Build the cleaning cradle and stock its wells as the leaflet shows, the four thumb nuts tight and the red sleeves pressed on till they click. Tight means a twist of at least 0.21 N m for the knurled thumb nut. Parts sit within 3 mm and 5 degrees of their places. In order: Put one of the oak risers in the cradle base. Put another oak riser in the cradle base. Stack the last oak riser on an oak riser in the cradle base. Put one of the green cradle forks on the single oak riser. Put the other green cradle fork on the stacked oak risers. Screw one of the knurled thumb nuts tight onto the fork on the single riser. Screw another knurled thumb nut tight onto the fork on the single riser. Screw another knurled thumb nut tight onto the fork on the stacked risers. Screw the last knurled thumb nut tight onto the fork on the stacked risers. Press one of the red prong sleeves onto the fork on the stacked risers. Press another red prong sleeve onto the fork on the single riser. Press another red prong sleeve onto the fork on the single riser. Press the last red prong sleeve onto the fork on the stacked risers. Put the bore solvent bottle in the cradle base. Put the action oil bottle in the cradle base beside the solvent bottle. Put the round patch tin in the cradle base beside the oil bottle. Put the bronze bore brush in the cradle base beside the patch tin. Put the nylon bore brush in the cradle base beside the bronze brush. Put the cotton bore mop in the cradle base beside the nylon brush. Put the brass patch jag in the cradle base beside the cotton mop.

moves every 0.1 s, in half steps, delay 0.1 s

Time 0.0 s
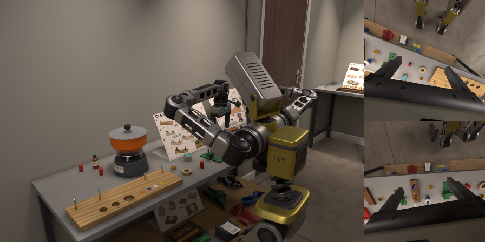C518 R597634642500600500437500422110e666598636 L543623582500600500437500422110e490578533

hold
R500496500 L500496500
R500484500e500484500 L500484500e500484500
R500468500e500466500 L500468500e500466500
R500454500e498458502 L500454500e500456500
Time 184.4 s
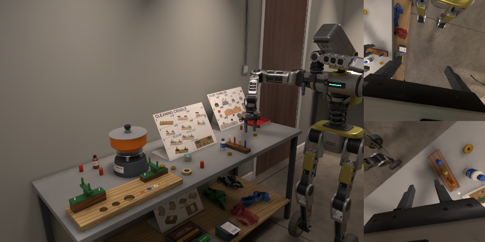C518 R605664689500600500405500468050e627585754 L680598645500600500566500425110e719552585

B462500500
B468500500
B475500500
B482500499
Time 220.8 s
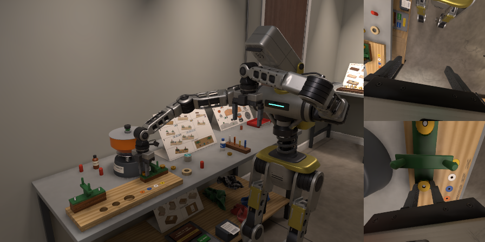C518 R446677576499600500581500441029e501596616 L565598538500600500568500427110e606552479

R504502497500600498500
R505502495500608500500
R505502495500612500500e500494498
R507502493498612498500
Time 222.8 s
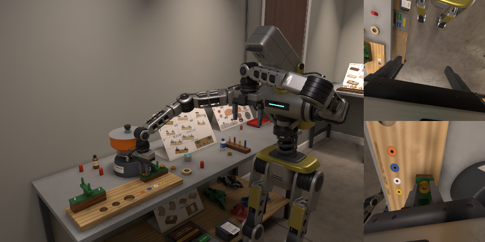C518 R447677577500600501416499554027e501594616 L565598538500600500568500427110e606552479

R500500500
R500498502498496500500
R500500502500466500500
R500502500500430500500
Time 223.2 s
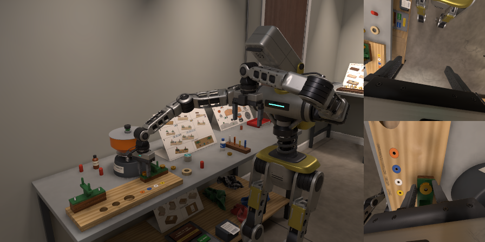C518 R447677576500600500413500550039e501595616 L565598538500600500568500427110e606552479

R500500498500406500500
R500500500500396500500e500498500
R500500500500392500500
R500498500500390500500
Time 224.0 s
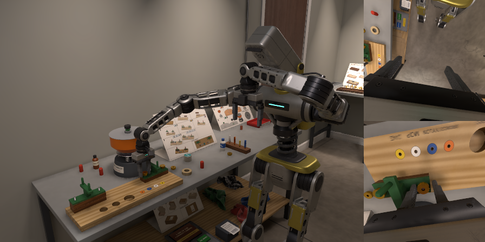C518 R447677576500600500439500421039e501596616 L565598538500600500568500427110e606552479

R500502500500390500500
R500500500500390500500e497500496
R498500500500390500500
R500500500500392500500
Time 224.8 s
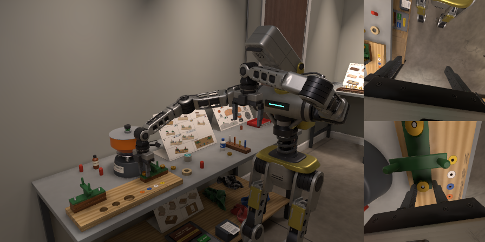C518 R447677576500600500580500440039e501597617 L565598538500600500568500427110e606552479

hold
R500500500500500500500
R500500500500500500461
hold
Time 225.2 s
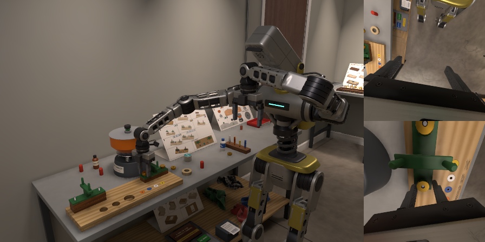C518 R447677576500600500584500446035e501597617 L565598538500600500568500427110e606552479

hold
hold
R502500498500506500500
R502500498500536500500e500492498
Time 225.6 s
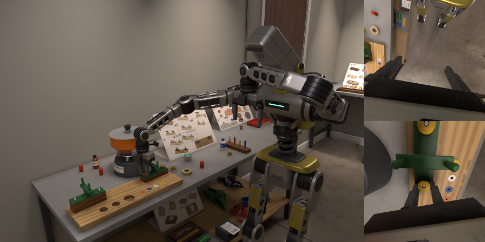C518 R447677576500600500584500445028e501597617 L565598538500600500568500427110e606552479

R502500498500570500500
R504500497500594500500
R503500495500606498500
R503500495500610498500e501494496
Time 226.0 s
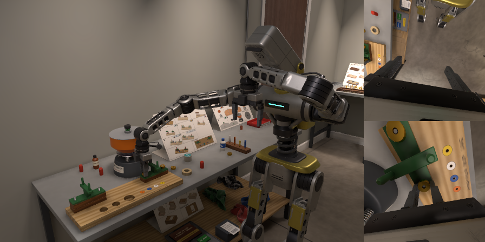C518 R447677577499600500543501410028e501596617 L565598538500600500568500427110e606552479

R503500494498610500500
R503500492498610500500
R503500492498612500500
R503500490498612500500e499496496
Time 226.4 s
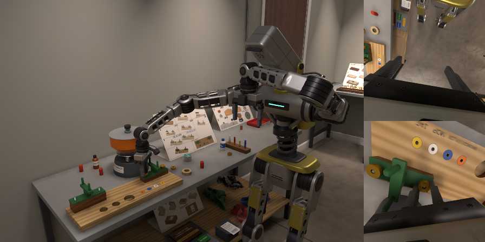C518 R447677577500600501462500407027e501596616 L565598538500600500568500427110e606552479

R503500490498612500500e497496494
R502500488498610500500e499496496
R502500488498610500500e499494496
R500500486498612500500
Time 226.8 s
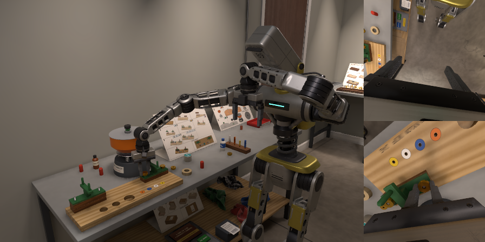C518 R447677578500600501403500475027e501595616 L565598538500600500568500427110e606552479

R500500486498610502500
R498500486498600502500
R498500486498586502500
R496500486498552502500
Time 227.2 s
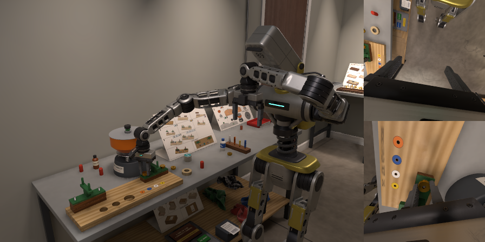C518 R447677578501600501409500541027e501595616 L565598538500600500568500427110e606552479

hold
hold
hold
R496500486498500502512
hold
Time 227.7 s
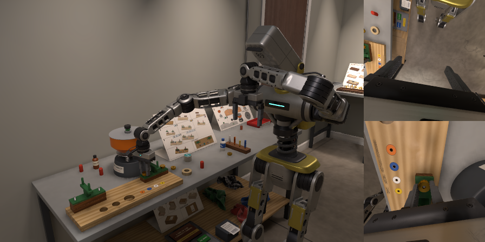C518 R448677578501600501416500554027e501595616 L565598538500600500568500427110e606552479

hold
hold
R498500502498482500500
R498500500498448500500
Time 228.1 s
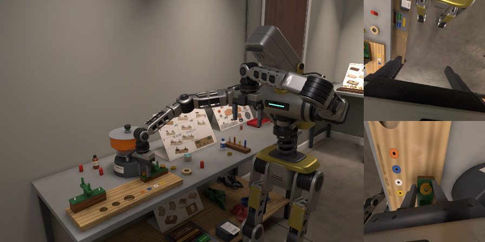C518 R447677576500600500415500552039e501595615 L565598538500600500568500427110e606552479

R500500500500418500500e500496500
R500500500500400500500
R500498498500392500500
R500500500500390500500
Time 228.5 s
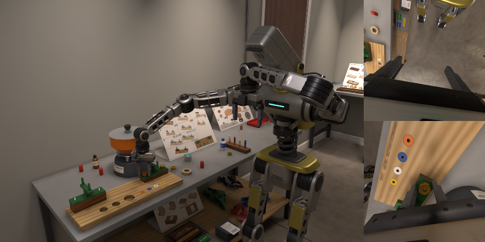C518 R447677576500600500400500502039e501595615 L565598538500600500568500427110e606552479

R500500500500390500500e500500500
R500502500500390500500
R500500498500390500500
R500500500500390500500
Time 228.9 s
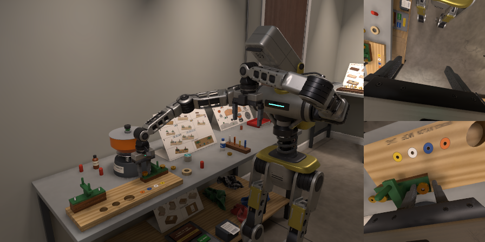C518 R447677576500600500431500427039e501596615 L565598538500600500568500427110e606552479

R498500500500390500500e502498502
R498500500500390500500
R500500498500390500500
R500500498500390500500
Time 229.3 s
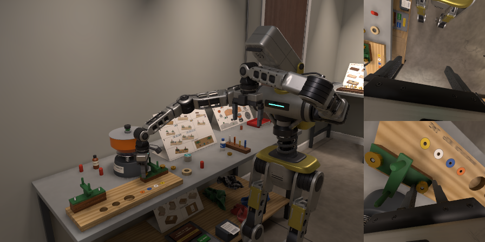C518 R447677576500600500518500402039e501597616 L565598538500600500568500427110e606552479

R500500498500396500500e500496498
R500500500500406500500
R500500500500430500500
R500500502500468500500
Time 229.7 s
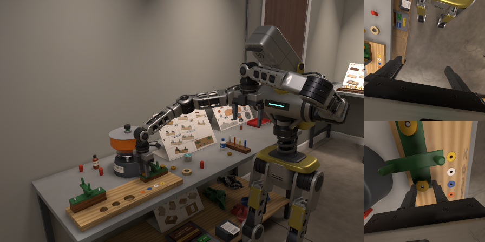C518 R447677575500600500575500434039e501596616 L565598538500600500568500427110e606552479

hold
R500500500500500500500
R500500498500500500461
hold
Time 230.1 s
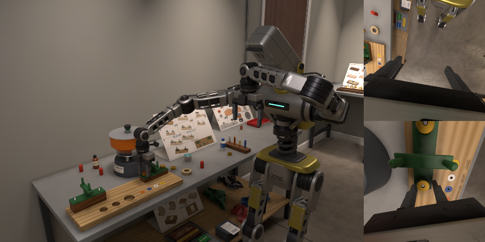C518 R447677576500600500584500446039e501597616 L565598538500600500568500427110e606552479

hold
hold
R504502499500506498500
R504502499500536498500
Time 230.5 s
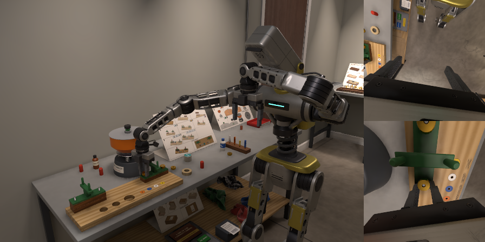C518 R446677576499600500584501445027e501597616 L565598538500600500568500427110e606552479

R504502499500570498500
R506502499500594498500
R506502497500606498500e500496498
R507502495500610498500
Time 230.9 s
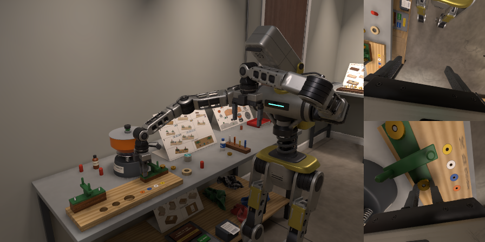C518 R446677576499600500543500410027e501597616 L564598538500600500568500427110e606552479

R509502493500610498500
R509502491500612498500
R510502488500612498500e499494494
R508502485498610500500e499492496
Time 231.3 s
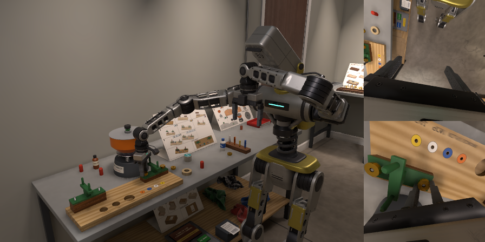C518 R446677578499600501462500408027e501597616 L565598538500600500568500427110e606552479

R508502483498610500500e499498496
R507502481496612499500e499500496
R505502479496612499500e499498492
R503502477496610501500e499500492
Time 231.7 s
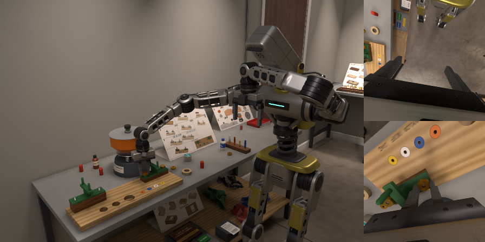C518 R447677579500600502403500476027e501595616 L565598539500600500568500427110e606552479

R499502476496608501500e501500490
R497502476494600503500e497500490
R495502477494586503500e499500494
R493502477494552503500e499500492
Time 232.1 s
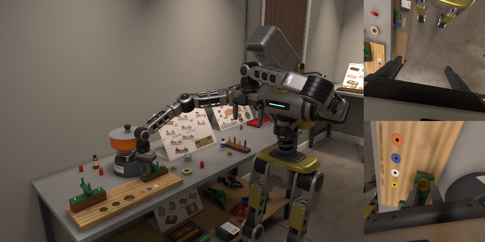C518 R448677579501600502409500541027e501595616 L565598539500600500568500427110e606552479

hold
hold
hold
R489502479495500505512
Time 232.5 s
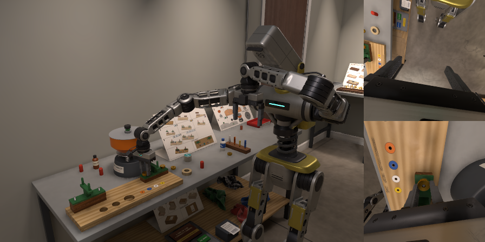C518 R448677578502600502416500554027e501595616 L565598539500600500568500427110e606552479

hold
R497504490
R500500500500492500500
R501498504500478500500
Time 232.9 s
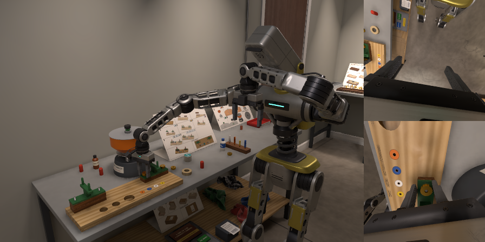C518 R447678575500600500415500553039e501595614 L565598538500600500568500427110e606552479

R498500502500462500500
R498500498500448500500
R500500498500440500500
R500500500500438500500
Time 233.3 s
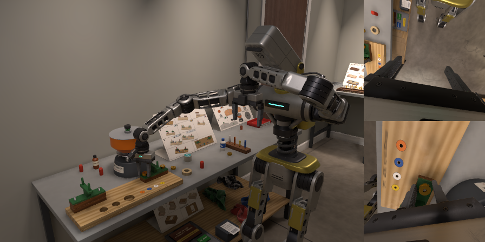C518 R447677575500600500402500518039e501596615 L565598538500600500568500427110e606552479

R500500500500438500500
R500500500500438500500
R500500500500438500500e500494500
R500500500500438500500
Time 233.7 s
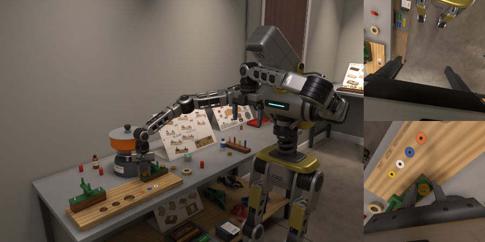C518 R447677575500600500403500477039e501596615 L565598538500600500568500427110e606552479

R500500498500438500500
R500500500500438498500
R498500500500438500500
R496500499500438500500
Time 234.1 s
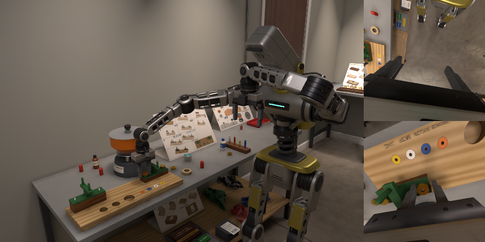C518 R447677575500600500424500435040e501596615 L565598538500600500568500427110e606552479

R496500499498438500500
R497500496498438500500
R497500496498438500500e499494496
R497502496500438500500
